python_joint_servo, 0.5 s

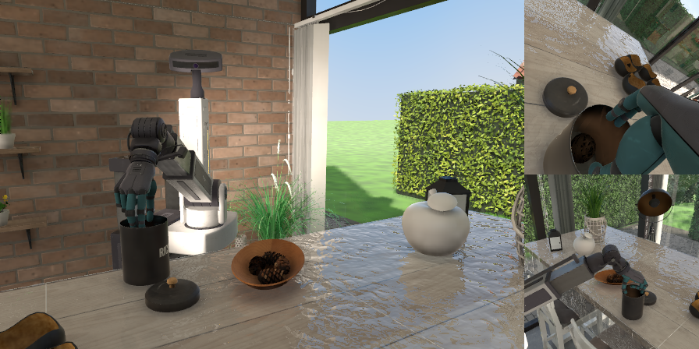R joints 78 117 137 1 -80 -1, 203 -644 1251, 0 1 -100, 23 -97 -1, 60, tips 15 9 122, 24 84 123, 7 84 123, -8 29 75, -18 32 68. Torso joints 676. Camera 702 -1371 1494, -28 95 -16, 96 28 0
arm.servo_j([1.361, 2.034, 0.137, 0.015, -1.395, -0.021])
arm.gripper.move(0.060)
arm.move_thumb(0.015, 0.009, 0.122)
arm.move_index(0.024, 0.084, 0.123)
arm.move_middle(0.007, 0.084, 0.123)
arm.move_ring(-0.008, 0.029, 0.075)
arm.move_little(-0.018, 0.032, 0.068)
torso.move(0.676)

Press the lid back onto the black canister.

arm.servo_j([1.291, 2.043, 0.199, 0.013, -1.405, -0.016])
arm.gripper.move(0.040)
arm.move_thumb(0.015, 0.021, 0.122)
arm.move_index(0.024, 0.075, 0.123)
arm.move_middle(0.007, 0.075, 0.123)
arm.move_ring(-0.009, 0.031, 0.078)
arm.move_little(-0.018, 0.032, 0.071)
